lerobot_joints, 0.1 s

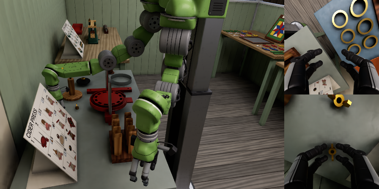R joints -5 34 18 35 147 105 29, 629 -153 21, 0 0 -100, -54 84 0, 22, tips 18 -19 147, 18 19 147, -18 19 147, -18 -19 146. L joints 62 -26 89 55 108 162 -76, 260 532 204, 0 0 -100, 53 85 0, 49, tips 18 33 147, 18 -32 146, -18 -32 146, -18 32 146. Torso joints 698. Base. Camera 398 1012 765, -20 -85 -48, -98 20 6
{"right_j1.pos": -4.6, "right_j2.pos": 33.7, "right_j3.pos": 17.8, "right_j4.pos": 35.0, "right_j5.pos": 147.2, "right_j6.pos": 104.6, "right_j7.pos": 28.7, "right_grip.pos": 17, "right_thumb_x.pos": 18.4, "right_thumb_y.pos": -18.8, "right_thumb_z.pos": 146.7, "right_index_x.pos": 18.4, "right_index_y.pos": 18.7, "right_index_z.pos": 146.6, "right_middle_x.pos": -18.4, "right_middle_y.pos": 18.7, "right_middle_z.pos": 146.5, "right_ring_x.pos": -18.4, "right_ring_y.pos": -18.7, "right_ring_z.pos": 146.5, "left_j1.pos": 62.0, "left_j2.pos": -26.5, "left_j3.pos": 89.0, "left_j4.pos": 54.9, "left_j5.pos": 108.3, "left_j6.pos": 161.5, "left_j7.pos": -76.1, "left_grip.pos": 39, "left_thumb_x.pos": 18.4, "left_thumb_y.pos": 32.8, "left_thumb_z.pos": 146.5, "left_index_x.pos": 18.4, "left_index_y.pos": -32.5, "left_index_z.pos": 146.2, "left_middle_x.pos": -18.4, "left_middle_y.pos": -32.5, "left_middle_z.pos": 146.2, "left_ring_x.pos": -18.4, "left_ring_y.pos": 32.4, "left_ring_z.pos": 146.3, "t1.pos": 698.4, "forward.pos": 0.0, "left.pos": 0.0, "turn_left.pos": 0.0}

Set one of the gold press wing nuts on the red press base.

{"right_j1.pos": -4.6, "right_j2.pos": 33.7, "right_j3.pos": 17.8, "right_j4.pos": 35.0, "right_j5.pos": 147.2, "right_j6.pos": 104.6, "right_j7.pos": 28.7, "right_grip.pos": 9, "right_thumb_x.pos": 18.4, "right_thumb_y.pos": -13.6, "right_thumb_z.pos": 146.7, "right_index_x.pos": 18.4, "right_index_y.pos": 13.5, "right_index_z.pos": 146.6, "right_middle_x.pos": -18.4, "right_middle_y.pos": 13.7, "right_middle_z.pos": 146.5, "right_ring_x.pos": -18.4, "right_ring_y.pos": -13.7, "right_ring_z.pos": 146.5, "left_j1.pos": 62.0, "left_j2.pos": -26.5, "left_j3.pos": 89.1, "left_j4.pos": 54.9, "left_j5.pos": 108.3, "left_j6.pos": 161.5, "left_j7.pos": -76.1, "left_grip.pos": 40, "left_thumb_x.pos": 18.4, "left_thumb_y.pos": 32.8, "left_thumb_z.pos": 146.0, "left_index_x.pos": 18.4, "left_index_y.pos": -32.7, "left_index_z.pos": 146.2, "left_middle_x.pos": -18.4, "left_middle_y.pos": -32.7, "left_middle_z.pos": 146.2, "left_ring_x.pos": -18.4, "left_ring_y.pos": 32.6, "left_ring_z.pos": 146.2, "t1.pos": 698.4, "forward.pos": 0.1, "left.pos": 0.0, "turn_left.pos": 0.0}
